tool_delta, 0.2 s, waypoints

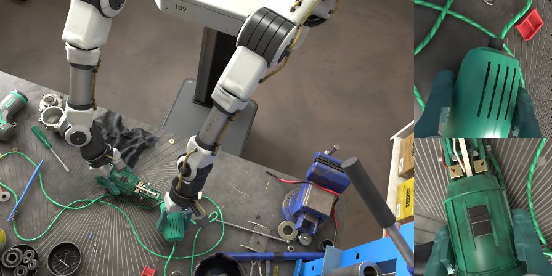R -133 932 307, 45 83 -34, -40 -16 -90, 52. L 10 918 192, -21 83 -52, -93 -33 -14, 53. Camera 972, 9 90 43, 99 -10 0

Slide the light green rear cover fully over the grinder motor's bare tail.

R502500495500503500491 L497494492503509481490
